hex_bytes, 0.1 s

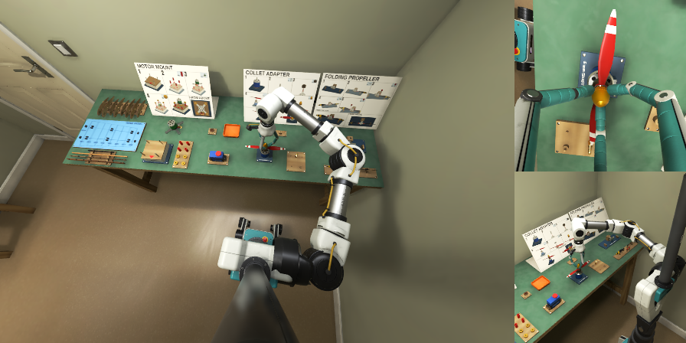R 42 822 469, 0 100 0, 44 0 90, 20, tips 0 -16 199, 14 9 199, -15 9 199. Base. Camera 942, 0 93 36, 100 0 0

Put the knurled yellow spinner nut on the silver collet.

8088027FD7FF7FFA8EF7A800800800800800800800800800800800800
